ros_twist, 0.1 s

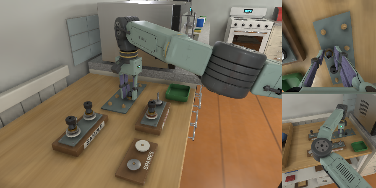R 819 -47 31, -1 0 -100, 95 -32 0, 30. Camera 620 544 369, 22 -85 -48, -97 -26 1

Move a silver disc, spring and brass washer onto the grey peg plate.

twist: {linear: {x: 0.000, y: 0.001, z: -0.003}, angular: {x: 0.00, y: 0.00, z: 0.00}}
gripper: {position: 0.024}
